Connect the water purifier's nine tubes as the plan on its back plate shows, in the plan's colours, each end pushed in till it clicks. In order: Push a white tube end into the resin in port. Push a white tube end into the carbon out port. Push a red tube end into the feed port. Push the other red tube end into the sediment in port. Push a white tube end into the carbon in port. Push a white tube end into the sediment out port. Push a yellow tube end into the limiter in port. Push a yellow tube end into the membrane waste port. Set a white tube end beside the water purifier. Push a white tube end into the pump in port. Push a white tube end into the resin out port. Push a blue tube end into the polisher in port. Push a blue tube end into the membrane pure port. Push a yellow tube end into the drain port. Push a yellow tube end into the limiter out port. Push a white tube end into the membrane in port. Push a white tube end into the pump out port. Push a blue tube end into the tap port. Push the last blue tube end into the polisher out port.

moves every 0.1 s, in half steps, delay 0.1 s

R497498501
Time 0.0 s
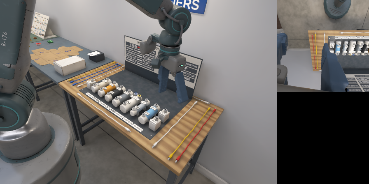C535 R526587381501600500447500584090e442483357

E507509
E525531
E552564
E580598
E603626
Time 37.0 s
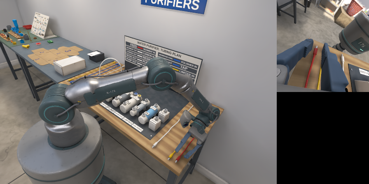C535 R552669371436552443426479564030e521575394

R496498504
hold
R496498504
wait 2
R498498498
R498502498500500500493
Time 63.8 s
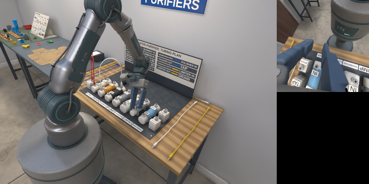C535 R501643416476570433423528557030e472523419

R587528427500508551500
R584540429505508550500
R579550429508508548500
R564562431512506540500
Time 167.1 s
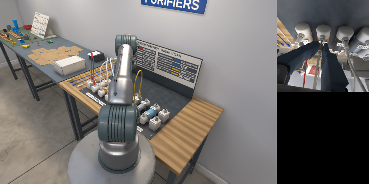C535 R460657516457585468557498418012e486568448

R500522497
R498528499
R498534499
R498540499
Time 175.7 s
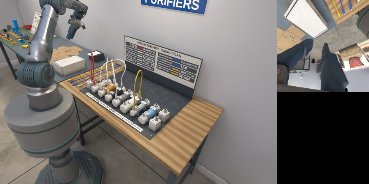C535 R361608583451584476486465407030e383532506

R512552445447556487500
R512552444445556486500
R512552442444556486500
R510552445443554484500
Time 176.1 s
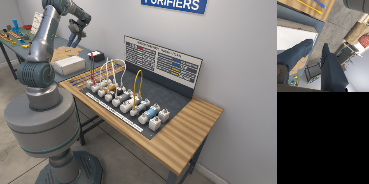C535 R363620572446577466450438440030e386534506

R512554446444552481500
R511556447443550480500
R510558445443550480500
R512562447442550478500
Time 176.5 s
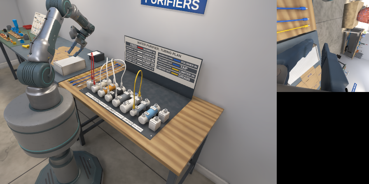C535 R366632561441568456428432491030e389538509

R511564449442548474500
R509568449440546474500
R510574447442542474500
R509578448443540476500
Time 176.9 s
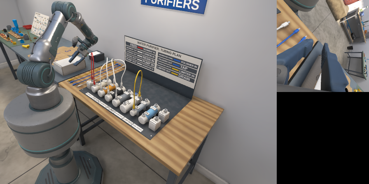C535 R369649550436557449423457547030e394545514

R502578454451532478500
R499574458464524483500
R495566470479514489500
R494554479488508495500
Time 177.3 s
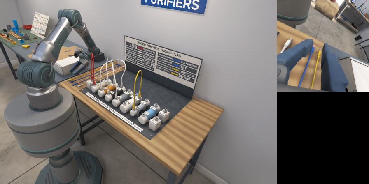C535 R368663543433552446429477566030e397555519

R496538489
R497524492500500498500
R498510496502500498500
R498502496
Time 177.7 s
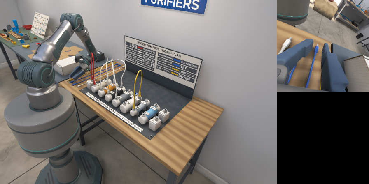C535 R368669542433551446429479568030e397559521

R500498498
hold
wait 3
R498500496
R497502492500500500494
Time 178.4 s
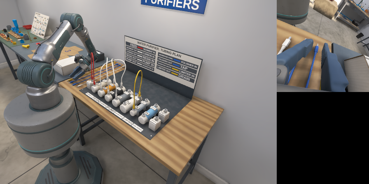C535 R368669542433552446429479568030e397559521

R494510487500498500500
R492518485500498500492
R492524487500498500500
R495526490
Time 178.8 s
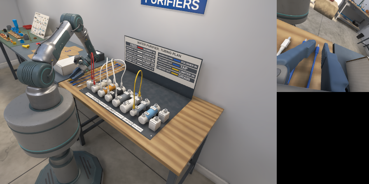C535 R366672540434551446429479567022e397561522

R497524494
R500522496
R500514498
R500508498
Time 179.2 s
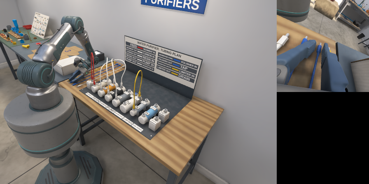C535 R366677539434551445429480567021e397564524

R498508498502500500479
hold
hold
hold
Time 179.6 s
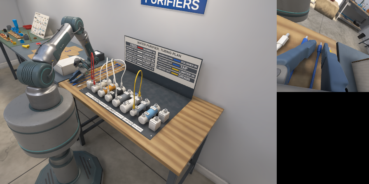C535 R366678539435552445428481567012e397565524

hold
hold
hold
hold
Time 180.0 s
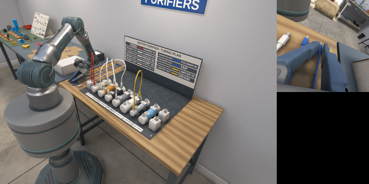C535 R366678539434551445428480567011e397565524

R496502500502500500500
R496498500
R496488500
R500474498502500500500
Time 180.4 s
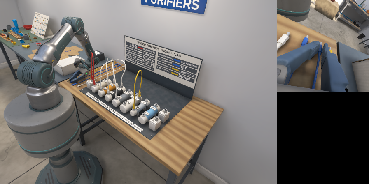C535 R366677539434551445428479567011e397564524

R504450500504500502500
R510426503508500503500
R517398506517500508500
R526378505524498509500
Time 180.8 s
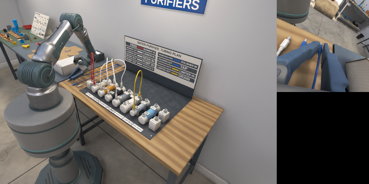C535 R367666540433553448429475566011e397552518

R534368501533498510500
R540368500537500511500
R550376500541502511500
R564386501545502507500
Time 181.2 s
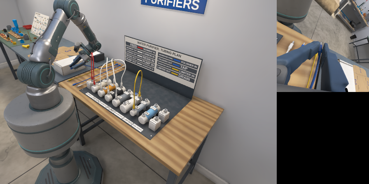C535 R375640541429560462431455557011e400531500

R581402504547504501500
R597420508547508497500
R614442510545510494500
R626456513543512490500
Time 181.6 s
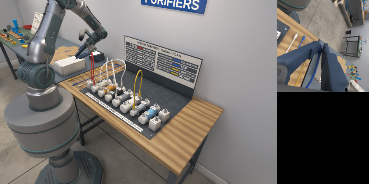C535 R396620543428569490433437540011e404519483

R633466509538514485500
R637472503535514482500
R637478492533514481500
R639480482530514481500
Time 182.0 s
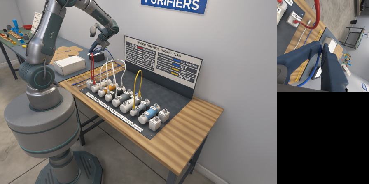C535 R424614544436576515430435530011e411516473

R637476471527512479500
R634474460526510478500
R627472445523510476500
R621470434522508473500
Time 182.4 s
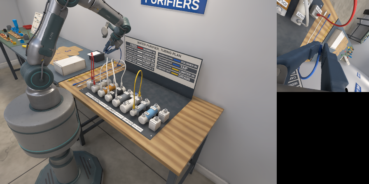C535 R452609536450579534423441524011e417515463

R611466424519506473500
R604466416518504472500
R600468409515504472500
R598472405513502471500
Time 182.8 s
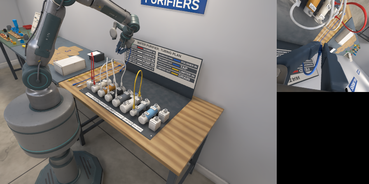C535 R472603521464582545415452519011e417512452

R598480403510502471500
R596488402509500469500
R597500402507500469500
R598510403503502468500
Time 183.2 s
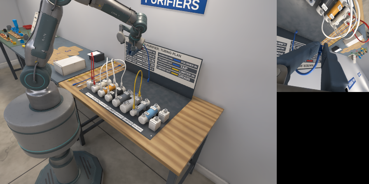C535 R493599501482583552406469516011e419511443

R595524402500502470500
R588536398498502472500
R574548393499502478500
R560556388497502482500
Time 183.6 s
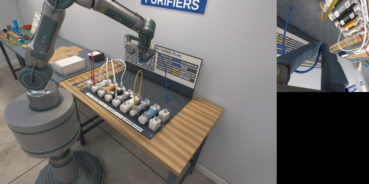C535 R512605480499585553402488517011e426514436

R538564383496500486500
R519572381494500491500
R497578383
R481582386498500498500
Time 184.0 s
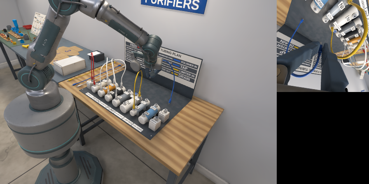C535 R520618456506585552402496517011e432518427

R468584392500500500500
R460584403500500502500
R461578425501500504500
R467572447
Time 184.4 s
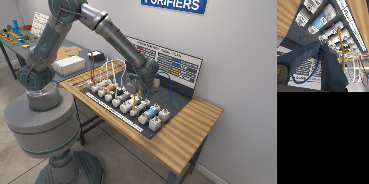C535 R514636434506585553402496517010e437523416

R477560469
R485548484500500500500
R491534495
R496522499
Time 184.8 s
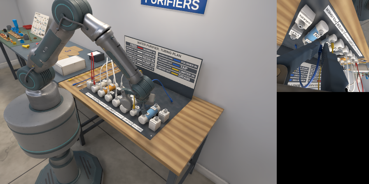C535 R510648428504584553402494517010e441527412

R498510500
hold
hold
hold
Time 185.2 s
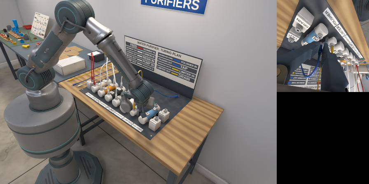C535 R510651428504585553402494517010e442528412

hold
hold
hold
hold
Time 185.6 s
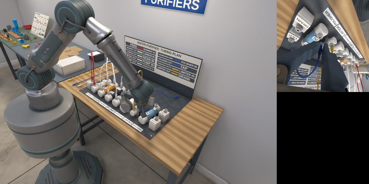C535 R510651428504585553402494517010e442528412

hold
hold
R496498503
R495498505
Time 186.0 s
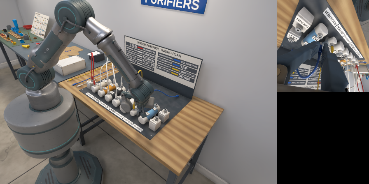C535 R510651428504585553402494517010e442528412

hold
hold
hold
R498502502500500502500
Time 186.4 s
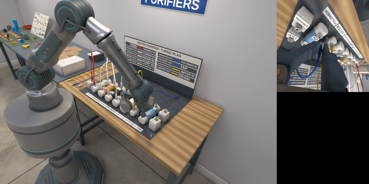C535 R509651428504585553402494517010e442528412

R501506504
R505512505501500504500
R507516505501500506500
R505520503
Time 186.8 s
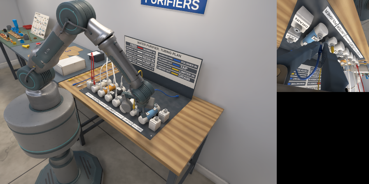C535 R510653429502585553402492517010e445531412

R502518500
R498520500
R496520501
R496522501
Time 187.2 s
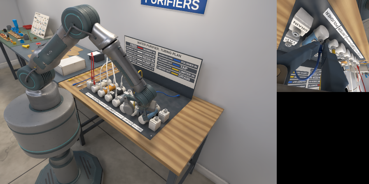C535 R511658429501584554402491517011e447534412

R496526501
R496530501
R498536500
R496530503
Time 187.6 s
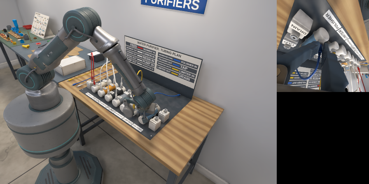C535 R511660429502583555402491517010e449536411

R496528503
R496516503
R494504503
R494496503
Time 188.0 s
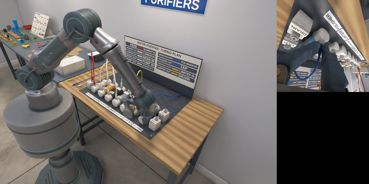C535 R511660429502583555402491516010e449536411

R494490503
hold
hold
hold
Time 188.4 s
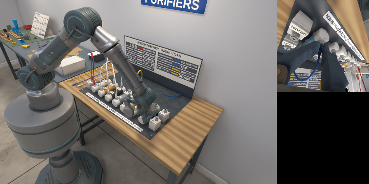C535 R511660429501585553402491517010e448535412

R496490503502498500519
hold
R496490503
hold
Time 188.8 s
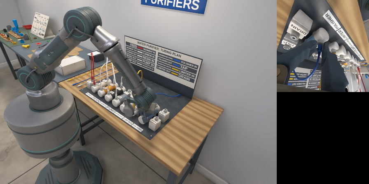C535 R511659429501584554402491516029e448534412

hold
hold
R495494497
R491488491
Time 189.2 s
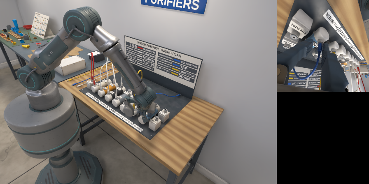C535 R511659429501584554402491516029e448534411

R485480484
R484472476500502500500
R487462468500504502500
R498450464497516507500
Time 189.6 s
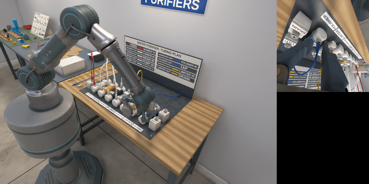C535 R509655425501584554402490517029e444531409

R513442465494532515500
R533444483494554524500
R549456504495568528500
R558468523496574529500
